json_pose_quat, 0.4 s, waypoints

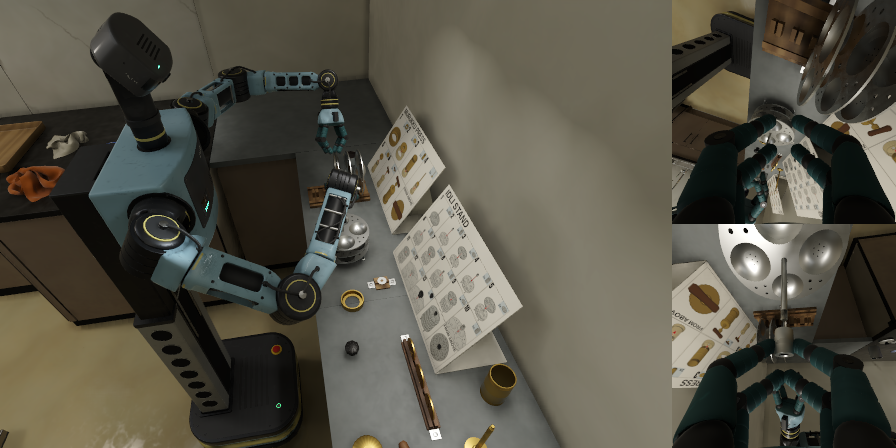R 461 129 238, 8 71 -70, -99 11 0, 13, tips 19 -14 130, 19 15 131, -19 6 128, -19 -6 128. L 469 366 240, -5 -46 -89, 94 27 -20, 15, tips 18 15 131, 19 -16 131, -19 -15 131, -19 16 131. Base. Camera 349 -734 945, 8 72 -69, 99 -15 -5
{"right": {"position": [0.461, 0.129, 0.238], "rotation": [0.292, -0.616, 0.684, 0.260], "gripper": 0.013, "thumb": [0.019, -0.014, 0.130], "index": [0.019, 0.015, 0.131], "middle": [-0.019, 0.006, 0.128], "ring": [-0.019, -0.006, 0.128]}, "left": {"position": [0.469, 0.366, 0.240], "rotation": [0.118, 0.567, 0.788, -0.209], "gripper": 0.015, "thumb": [0.018, 0.015, 0.131], "index": [0.019, -0.016, 0.131], "middle": [-0.019, -0.015, 0.131], "ring": [-0.019, 0.016, 0.131]}, "base": [0.000, 0.000, 0.000]}

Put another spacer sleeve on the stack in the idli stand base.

{"right": {"position": [0.461, 0.128, 0.238], "gripper": 0.000, "thumb": [0.019, -0.005, 0.127], "index": [0.019, 0.000, 0.124], "middle": [-0.019, 0.000, 0.125], "ring": [-0.019, 0.001, 0.125]}, "left": {"position": [0.486, 0.419, 0.224], "rotation": [0.056, 0.702, 0.707, -0.055]}}
